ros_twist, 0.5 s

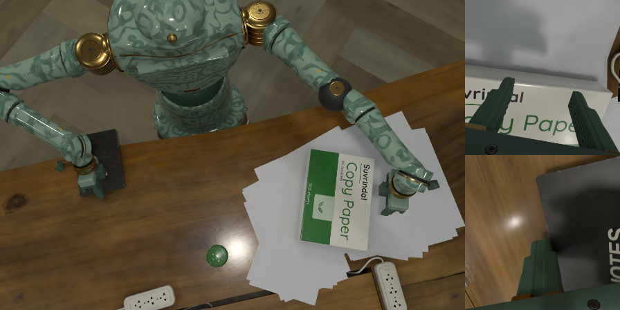R 480 -362 20, 57 0 -82, -82 0 -57, 0. L 701 509 130, 20 -1 -98, 91 -38 19, 60. Camera 728 39 1286, -22 4 -97, 21 98 0

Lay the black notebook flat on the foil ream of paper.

right_twist: {linear: {x: 0.003, y: -0.033, z: 0.053}, angular: {x: 0.02, y: -0.14, z: 0.02}}
right_gripper: {position: 0.001}
left_twist: {linear: {x: 0.000, y: 0.000, z: 0.000}, angular: {x: 0.00, y: 0.00, z: 0.00}}
left_gripper: {position: 0.060}
